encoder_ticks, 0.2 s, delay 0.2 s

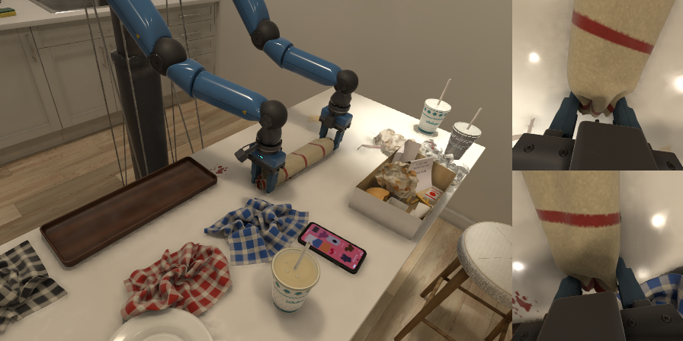R joints -16 35 49 0 -84 -74, 610 -65 934, 0 0 -100, 100 -1 0, 47. L joints 6 33 53 0 -86 -97, 619 274 933, 0 -1 -100, -100 1 0, 47. Torso joints 838. Base. Camera 1043 -650 1560, -49 61 -63, 73 67 9
1868,2446,2608,2048,1090,1209,47,2120,2424,2646,2052,1073,949,47,838,0,0,2048

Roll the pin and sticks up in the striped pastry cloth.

1868,2451,2599,2048,1094,1208,47,2119,2426,2644,2052,1073,949,46,838,0,0,2048
